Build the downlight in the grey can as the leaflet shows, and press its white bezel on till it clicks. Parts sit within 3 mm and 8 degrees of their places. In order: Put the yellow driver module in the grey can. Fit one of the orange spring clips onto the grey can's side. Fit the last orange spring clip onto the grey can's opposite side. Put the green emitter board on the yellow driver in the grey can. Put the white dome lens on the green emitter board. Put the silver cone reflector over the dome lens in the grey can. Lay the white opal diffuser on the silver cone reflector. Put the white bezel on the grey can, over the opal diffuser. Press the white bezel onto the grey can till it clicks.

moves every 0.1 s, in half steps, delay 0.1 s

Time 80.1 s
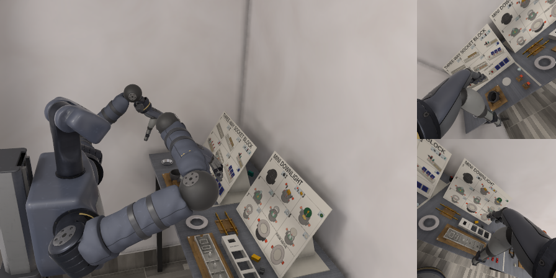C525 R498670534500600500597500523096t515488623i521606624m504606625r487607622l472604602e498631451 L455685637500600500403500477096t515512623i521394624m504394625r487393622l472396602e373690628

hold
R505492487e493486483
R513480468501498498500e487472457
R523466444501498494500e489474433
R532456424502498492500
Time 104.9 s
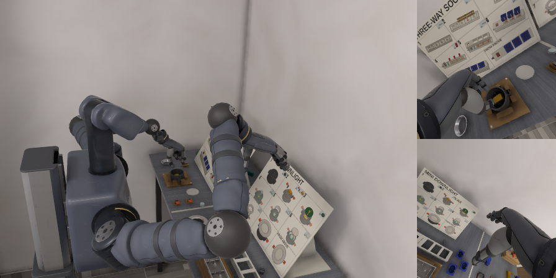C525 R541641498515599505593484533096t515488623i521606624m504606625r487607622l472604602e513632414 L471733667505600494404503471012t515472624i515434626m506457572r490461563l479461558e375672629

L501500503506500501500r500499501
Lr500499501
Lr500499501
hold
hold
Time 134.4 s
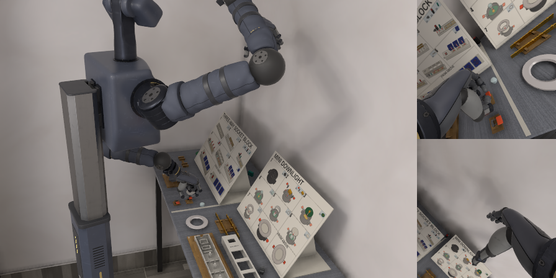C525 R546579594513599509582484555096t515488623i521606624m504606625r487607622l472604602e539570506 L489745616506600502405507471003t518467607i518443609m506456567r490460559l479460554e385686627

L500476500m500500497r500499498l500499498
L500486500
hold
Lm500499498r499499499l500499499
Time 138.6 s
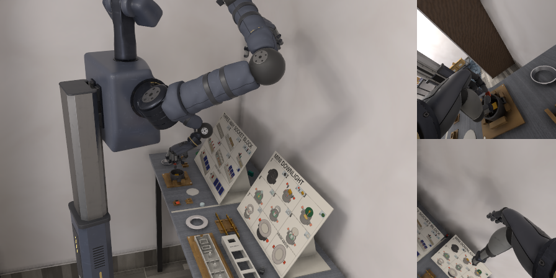C525 R546579594513599509582484555096t515488623i521606624m504606625r487607622l472604602e539570506 L468735669482598496594519527003t517467607i518443609m507455563r490457556l478458551e438651688

L499504518501498512500
L500510538498498524500
L502516542497498526500
L503520536498498521500
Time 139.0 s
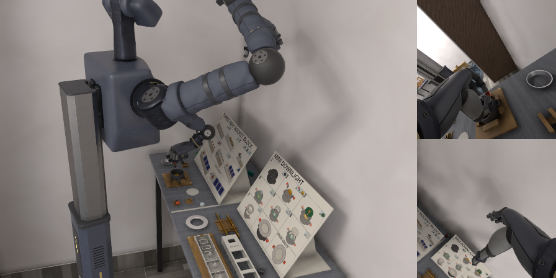C525 R546579594513599509582484555096t515488623i521606624m504606625r487607622l472604602e539570506 L467736675469595495591531528003t517467607i518443609m507455563r490457556l478458551e444653684

L500526521499498515500
L499526506500498509500
L500516500
hold
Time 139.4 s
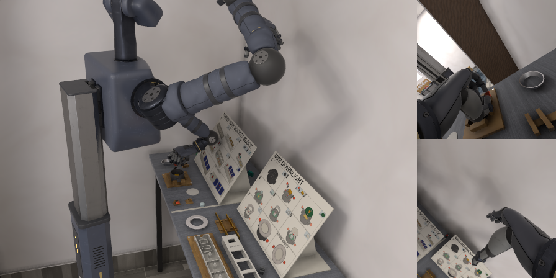C525 R546579594513599509582484555096t515488623i521606624m504606625r487607622l472604602e539570506 L467741677462592493588539529003t517467607i518443609m507455563r490457556l478458551e450657677

hold
L499500502
hold
hold
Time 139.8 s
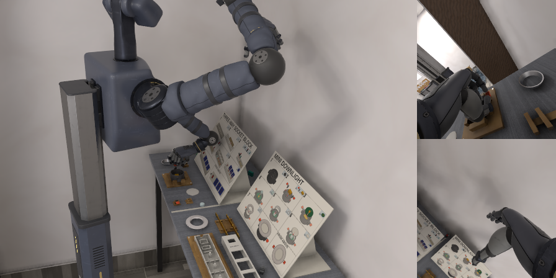C525 R546579594513599509582484555096t515488623i521606624m504606625r487607622l472604602e539570506 L467741677462592493588538529003t517467607i518443609m507455563r490457556l478458551e450657677

L500502500500502500500
L500506500
L500508500
L500508500
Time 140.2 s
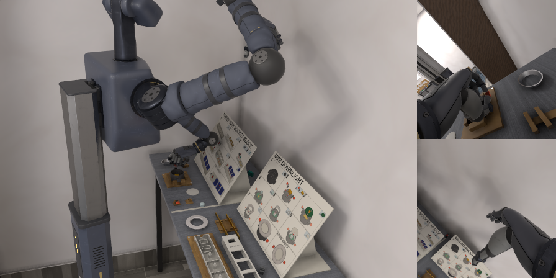C525 R546579594513599509582484555096t515488623i521606624m504606625r487607622l472604602e539570506 L467742677462592494588538529003t517467607i518443609m507455563r490457556l478458551e451657676

L501508498
L501506498
L500504500
hold
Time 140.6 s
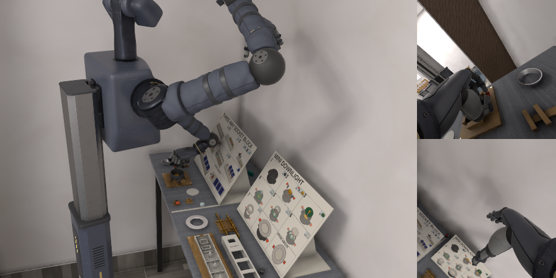C525 R546579594513599509582484555096t515488623i521606624m504606625r487607622l472604602e539570506 L468743677462592494588538528003t517467607i518443609m507455563r490457556l478458551e451658675

L500500500501500494500
L500500500502500488500
L497502501507500479500
L494502499509500471500
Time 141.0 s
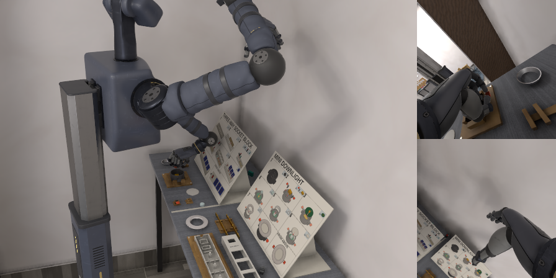C525 R546579594513599509582484555096t515488623i521606624m504606625r487607622l472604602e539570506 L468744677470595496591530529003t517467607i518442609m507455563r490457556l478458551e447657680

L493500496509500466500
L493500496511500467500e444474545
L495500497507498479500
hold
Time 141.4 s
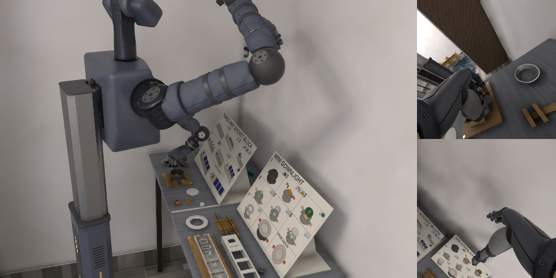C525 R546579594513599509582484555096t515488623i521606624m504606625r487607622l472604602e539570506 L467744677491600503595508531003t517467607i518442609m507455563r490457556l478458551e435652689

hold
hold
hold
L497502496503500490500
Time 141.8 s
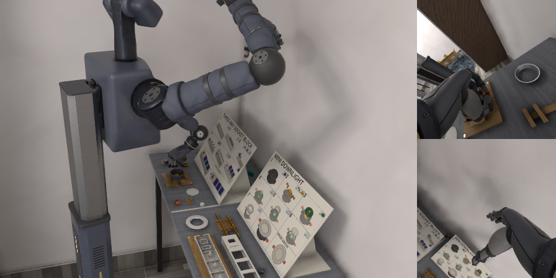C525 R546579594513599509582484555096t515488623i521606624m504606625r487607622l472604602e539570506 L467744677491600503595507531003t517467607i518442609m507455563r490457556l478458551e435652689

L497504494506500480500
L496504495
L496506498
L500506500498502504500
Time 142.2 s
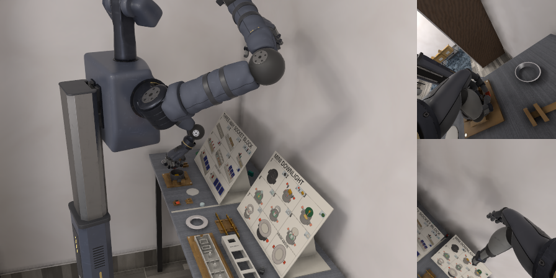C525 R545579594513599509582484555096t515488623i521606624m504606625r487607622l472604602e539570506 L467745677500600505595498531003t517467607i518442609m507455563r490457556l478458551e431651691

hold
L501504498498500504500
hold
hold
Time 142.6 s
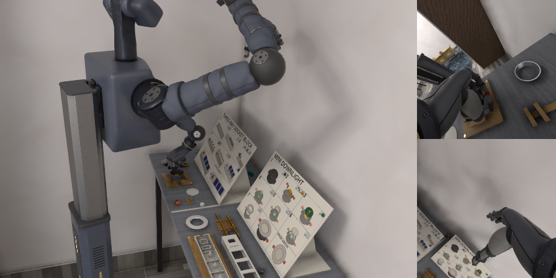C525 R546579594513599509582484555096t515488623i521606624m504606625r487607622l472604602e539570506 L467746677498600504595501531003t517467607i518442609m507455563r490457556l478458551e432652690

Lt499497498i501505497
Lt500499499i501502499
Lt500501500i500499500
Lt500503500i500498500
Lt500504501i499496500
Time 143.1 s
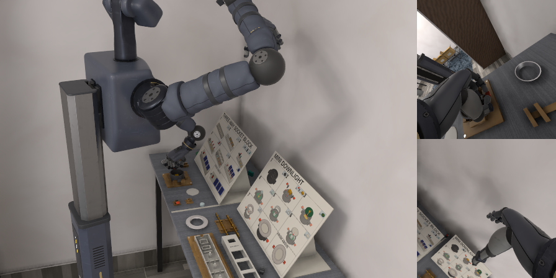C525 R546579594513599509582484555096t515488623i521606624m504606625r487607622l472604602e539570506 L467746676498600504595501531004t518467606i519442609m507455563r490457556l478458551e432652690

Lt500506500i499492500m500501503r500502502l500501502
Lt500502500i499494499m500502507r500501504l500501503
Lm500502507r500502507l501503504
L500498500m500501507l501501505
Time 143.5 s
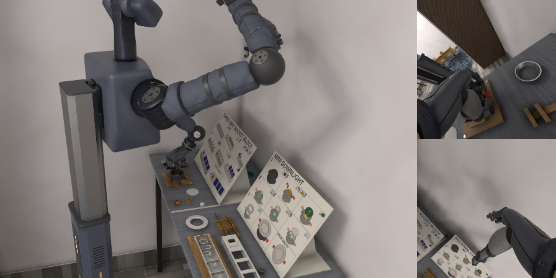C525 R546579594513599509582484555096t515488623i521606624m504606625r487607622l472604602e539570506 L467746676498600504595501531012t518473607i518435608m507456566r490458558l478459552e432652690

L500492500m500500505r500500504
L500484500r500500502l500500503
L500472500r500500502
L500462500l500500502
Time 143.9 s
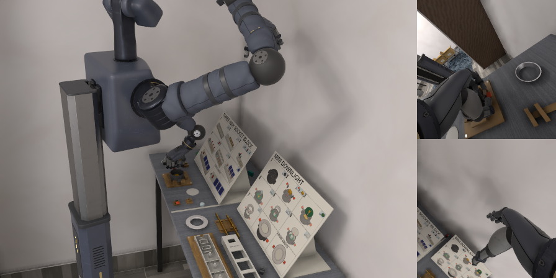C525 R546579594513599509582484555096t515488623i521606624m504606625r487607622l472604602e539570506 L467743676498600504595501531011t518472607i517434608m507457574r490459564l478461558e431650691

L504446493
L508440486497500501500r500501501
L512458473493500501500
L514482466492500502500
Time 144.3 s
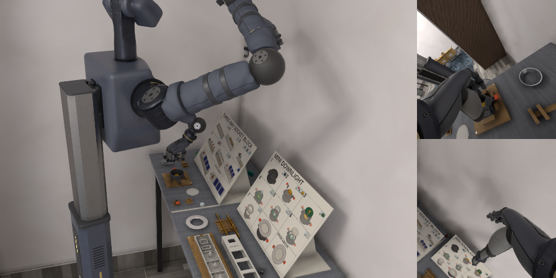C525 R546579594513599509582484555096t515488623i521606624m504606625r487607622l472604602e539570506 L468734675498600503595501530011t518472607i517434608m507457574r490459565l478461559e430647694

L510496473495500502500
L508500486
L503500495497500501500
L501500498
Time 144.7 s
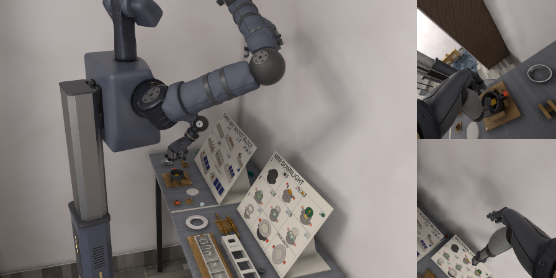C525 R546579594513599509582484555096t515488623i521606624m504606625r487607622l472604602e539570506 L470731669497600499595503531011t518472607i517434608m507457574r490460566l478461559e432647693

hold
hold
hold
L500500491500484500500
L501500480500466500500
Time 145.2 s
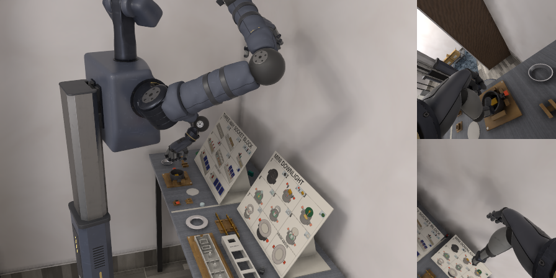C525 R546579594513599509582484555096t515488623i521606624m504606625r487607622l472604602e539570506 L470731669496600499595504530011t518472607i517434608m507457574r490460566l478461559e432647693

L504500468500448500500e483504502
L503500461500436500500e475504505
L503500456500432500500
L503500456500430500500
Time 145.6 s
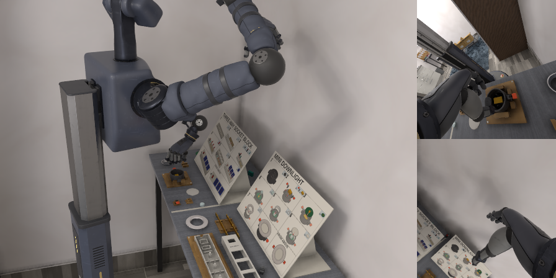C525 R546579594513599509582484555096t515488623i521606624m504606625r487607622l472604602e539570506 L471731662497600498575504566011t518472607i517434608m507457574r490460566l478461559e426649694

L505500457498430499500
L505500457498430499500
L503500456498430499500
L503500456498430499500e448496504
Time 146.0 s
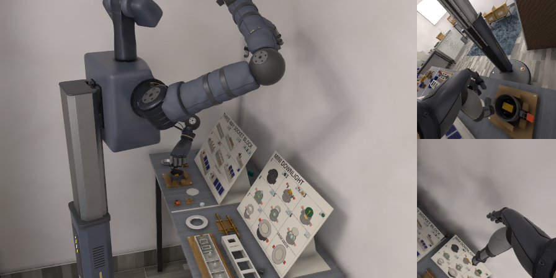C525 R546579594513599509582484555096t515488623i521606624m504606625r487607622l472604602e539570506 L472732653498600496533504594011t518472607i517434608m507457574r490460566l478461559e415650694

L504498454498430499500e448492504
L504500454498430499500e449494502
L503500456498430499500
L503500456498430499500
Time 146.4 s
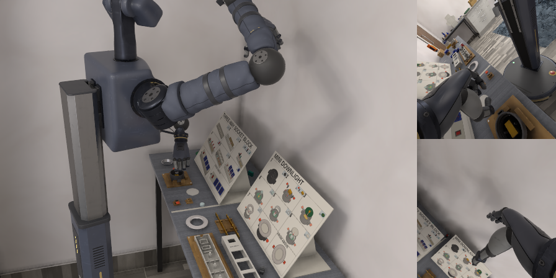C525 R546580594513599509582484555096t515488623i521606624m504606625r487607622l472604602e539570506 L473732643500600495481505598011t518472607i517434608m507457574r490460566l478461559e405649695

L503500456500430500500
L504500454498430499500e451522478
L505500453499432497500e433548455
L504500454498432499500e429564434
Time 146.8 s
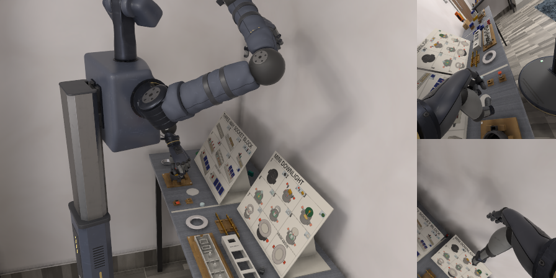C525 R546579594513599509582484555096t515488623i521606624m504606625r487607622l472604602e539570506 L474732635503600496441505581011t518472607i517434608m507457574r490460566l478461559e398650693

L506500455498430499500
L508502456501428498500
L507504458501428498500
L506506460503428499500
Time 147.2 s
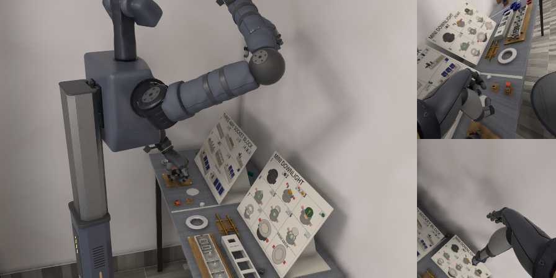C525 R546579594513599509582484555096t515488623i521606624m504606625r487607622l472604602e539570506 L475732624506600497407507536011t518472607i517434608m507457574r490460566l478461559e380669669

L504508459502428501500
L504510459502428501500
L502520467502442501500
L502530476502458501500
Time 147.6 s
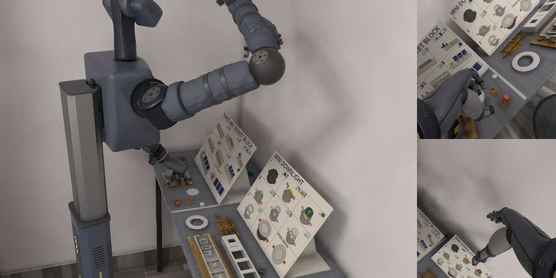C525 R546579594513599509582484555096t515488623i521606624m504606625r487607622l472604602e539570506 L476733617507600499401507492011t518472607i517434608m507457574r490460566l478461559e373679642

L500528487502476501500
L500520496
L500510500
hold
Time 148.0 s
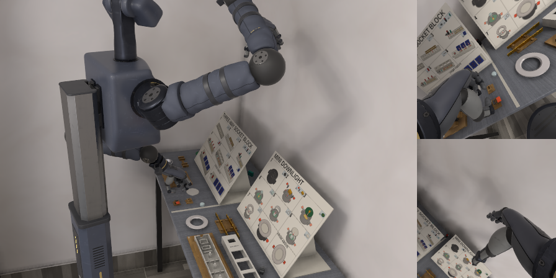C525 R546579594513599509582484555096t515488623i521606624m504606625r487607622l472604602e539570506 L476738613507600502404507472011t518472607i517434608m507457574r490460566l478461559e372681625

hold
hold
L500500500
hold
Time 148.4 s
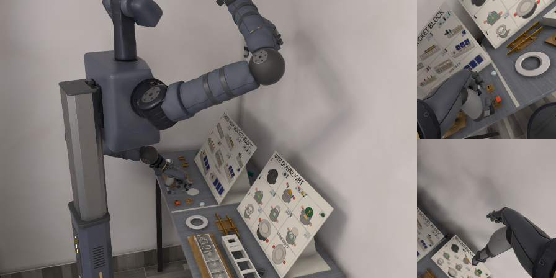C525 R546579594513599509582484555096t515488623i521606624m504606625r487607622l472604602e539570506 L476738613507600502404507472011t518472607i517434608m507457574r490460566l478461559e372681625

hold
L499512497
L497524494
L497534494500498500500
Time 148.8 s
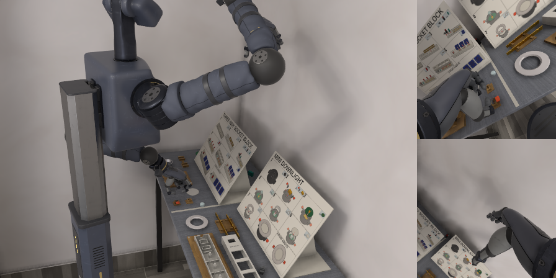C525 R546579594513599509582484555096t515488623i521606624m504606625r487607622l472604602e539570506 L476740613507600502404507473011t518472607i517434608m507457574r490460566l478461559e372681625

L498540495
L499540497
L498530499
L500518500e504504505
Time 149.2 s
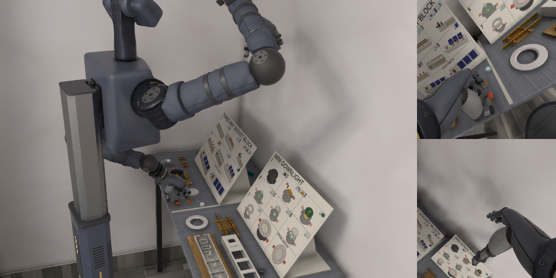C525 R546579594513599509582484555096t515488623i521606624m504606625r487607622l472604602e539570506 L476749612507600502404507472011t518472607i517434608m507457574r490460566l478461559e373681622

L500510500
hold
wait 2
Lt500495500i501505500
hold
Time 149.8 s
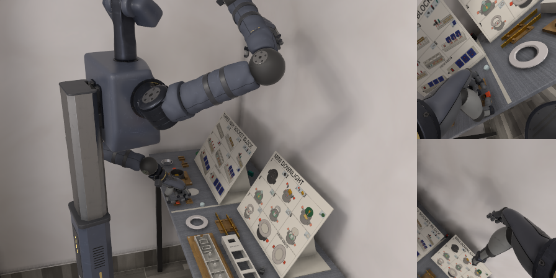C525 R546579594513599509582484555096t515488623i521606624m504606625r487607622l472604602e539570506 L476750612507600502404507472011t518471607i517434608m507457574r490460566l478461559e373682623

Li501505500
Li500505500
Li500505500
Lt500504500i500505500
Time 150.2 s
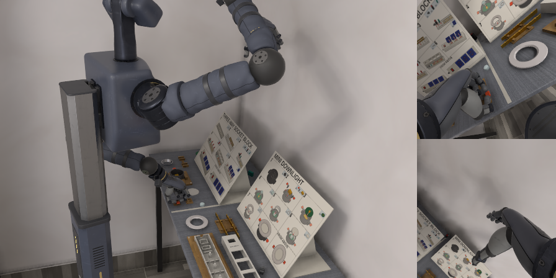C525 R546579594513599509582484555096t515488623i521606624m504606625r487607622l472604602e539570506 L476750612507600502404507472003t518467607i518441608m507457574r490460566l478461559e373682623

Lt500501499i500501499
Lt500497498i500502498m500500499r500500499l501500499
Lt501493497i501505497m500500497r500500497l501500497
hold
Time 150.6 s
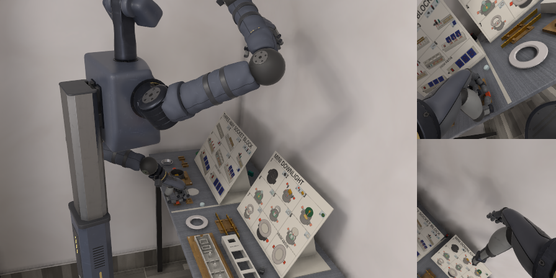C525 R546579594513599509582484555096t515488623i521606624m504606625r487607622l472604602e539570506 L476750612507600502404507472003t518468606i518443608m507457573r490460565l479461559e373682623

L500498500m500500497r500500497l501500497
L500496500m500500497r500500497l501499498
L500490500m500500497l501499498
L500480500t500495497m500500497r500500497l500500498
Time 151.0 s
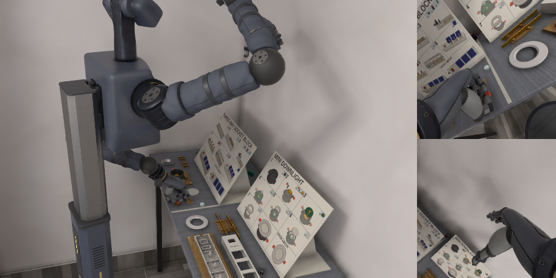C525 R546579594513599509582484555096t515488623i521606624m504606625r487607622l472604602e539570506 L476749612507600502404507472003t518467607i518442608m507457570r490460562l479460556e373682623

L500468500
L500452500i501507496m500500497r500499497l500500498
L500440500
L498432499
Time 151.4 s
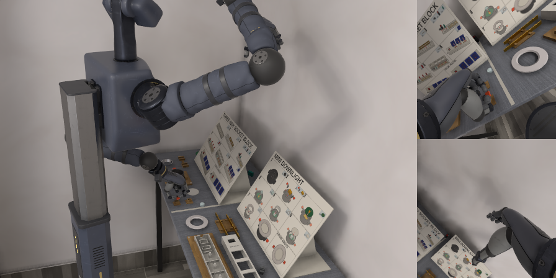C525 R546579594513599509582484555096t515488623i521606624m504606625r487607622l472604602e539570506 L476741612507600502404507472002t518467607i518442608m507457566r490460558l479460553e371681623

L498440499m500499498r500499498l500499499
L500460500
L500480500
Lm500499499r499499499l500499499
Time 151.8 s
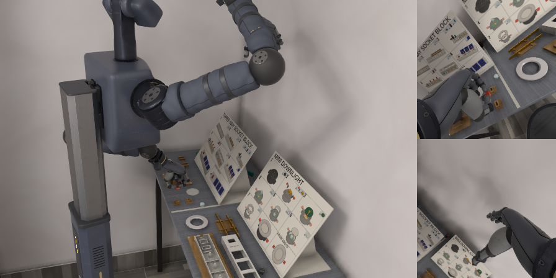C525 R546579594513599509582484555096t515488623i521606624m504606625r487607622l472604602e539570506 L476730612507600502404507472003t518467607i518442608m507456563r490459556l478459552e370680623

hold
hold
L502500501e504502509
L504500505e507502520
L507502513500502500500e511504538
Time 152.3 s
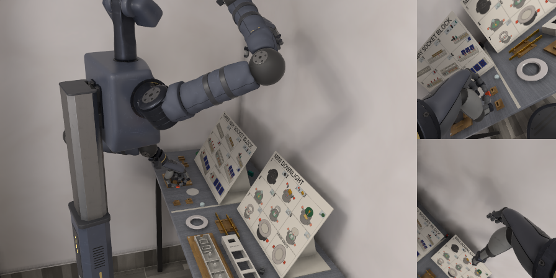C525 R546579594513599509582484555096t515488623i521606624m504606625r487607622l472604602e539570506 L476730612507600502404507472003t518467607i518442608m507455563r490458556l478458551e371680625

L509502521501504498500e515504560
L511504531502506496500e520500586
L510504540500508496500e522490603
L509506550500508496500e524480615
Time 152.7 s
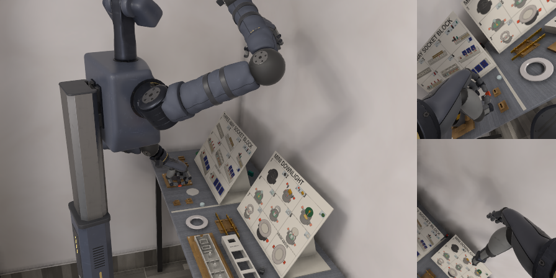C525 R546579594513599509582484555096t515488623i521606624m504606625r487607622l472604602e539570506 L478731617509600503404509475003t518467607i518442608m507455563r490458556l478458551e375680642

L505506562501506494500e523466621
L499506574501504494500e520452620
L493504585500502496500e516440613
L489502592500498496500e510432603
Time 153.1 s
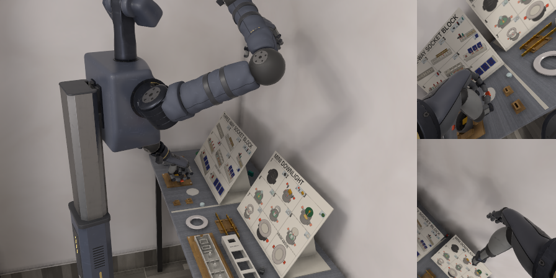C525 R546579594513599509582484555096t515488623i521606624m504606625r487607622l472604602e539570506 L479732631513599503403513479003t518467607i518442608m507455563r490458556l478458551e380671667

L488500594500496496500e507428588
L486496590502496496500e502430572
L485492583502494496500e497436555
L486492568502494496500e496448541
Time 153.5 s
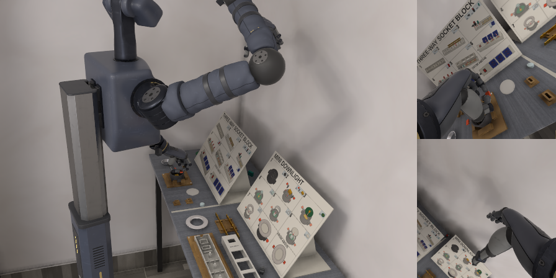C525 R546579594513599509582484555096t515488623i521606624m504606625r487607622l472604602e539570506 L476731651516599504404516476003t518467607i518442608m507455563r490458556l478458551e380656683

L490492549501494498500t499495497r500499500e497462526
L493496526e498480512
L498498508
hold
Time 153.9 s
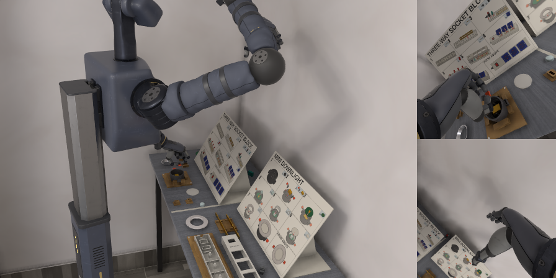C525 R546579594513599509582484555096t515488623i521606624m504606625r487607622l472604602e539570506 L475730660517598505405518473003t518467607i518442608m507455563r490457556l478458551e380651686

hold
hold
L500514500501500498500
L500528500
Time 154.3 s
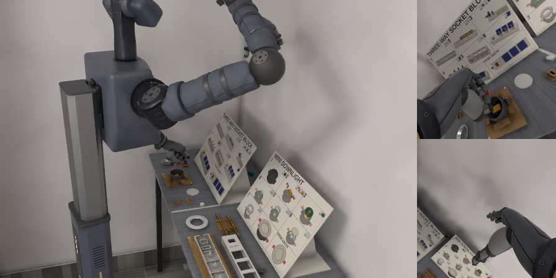C525 R546579594513599509582484555096t515488623i521606624m504606625r487607622l472604602e539570506 L475730660517598505405518473003t517467607i518442608m507455563r490457556l478458551e380652686

L500524500
L500512500
L500506500
hold
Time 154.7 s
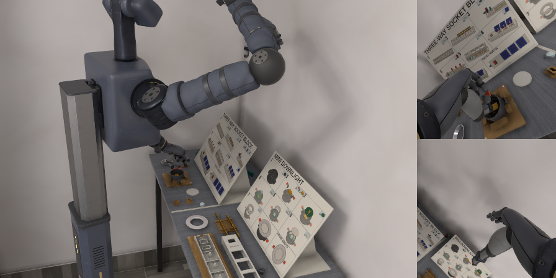C525 R546579594513599509582484555096t515488623i521606624m504606625r487607622l472604602e539570506 L475734660518598506405518473003t517467607i518442608m507455563r490457556l478458551e380654684

hold
hold
hold
L500504479500498487500
L500508462500496475500
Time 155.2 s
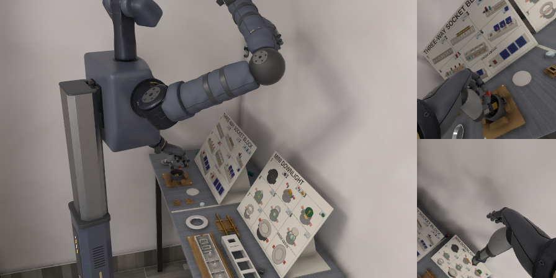C525 R546579594513599509582484555096t515488623i521606624m504606625r487607622l472604602e539570506 L475735659521598506406522473003t517467607i518442608m507455563r490457556l478458551e379655683

L498516453501494473500
L498520462502494476500e480540448
L497526476501496485500
L499526493502498492500
